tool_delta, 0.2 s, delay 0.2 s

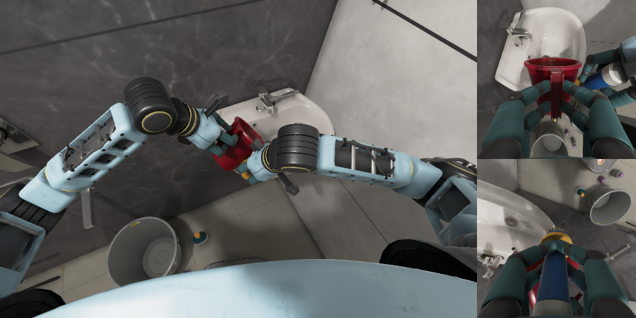R 38 474 256, -26 90 34, -73 5 -68, 0, tips 19 -5 127, 19 5 129, -19 12 129, -19 -15 130. L -31 413 307, 49 81 33, 50 4 -86, 11, tips 18 13 131, 19 -13 131, -19 -14 131, -19 13 131. Base. Camera 1505, 0 86 51, 100 0 0

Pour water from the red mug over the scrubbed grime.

R500500500500500500501t499516490i500471479m500468478r500535478 L501501499499500500489t500473485i500539472m499539473r500461471 B500500500
